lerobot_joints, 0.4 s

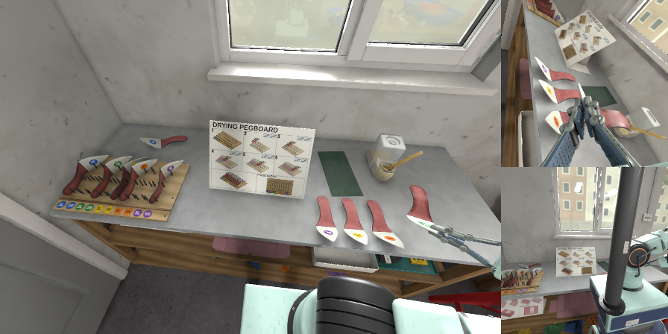R joints 99 64 29 83 28 81 -12, 304 -377 190, 65 66 -38, 62 -18 76, 3. Torso joints 409. Base. Head 6 49. Camera -2 143 763, 66 7 -75, 10 -99 0
{"j1.pos": 99.3, "j2.pos": 64.2, "j3.pos": 28.6, "j4.pos": 82.7, "j5.pos": 28.1, "j6.pos": 80.8, "j7.pos": -12.5, "grip.pos": 2, "t1.pos": 409.4, "forward.pos": 0.0, "left.pos": 0.0, "turn_left.pos": 0.0, "pan.pos": 5.8, "tilt.pos": 48.8}

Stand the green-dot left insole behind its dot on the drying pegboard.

{"j1.pos": 99.3, "j2.pos": 64.2, "j3.pos": 28.6, "j4.pos": 82.7, "j5.pos": 28.1, "j6.pos": 80.7, "j7.pos": -12.5, "grip.pos": 0, "t1.pos": 409.4, "forward.pos": 0.0, "left.pos": 47.6, "turn_left.pos": 0.0, "pan.pos": 5.6, "tilt.pos": 48.7}
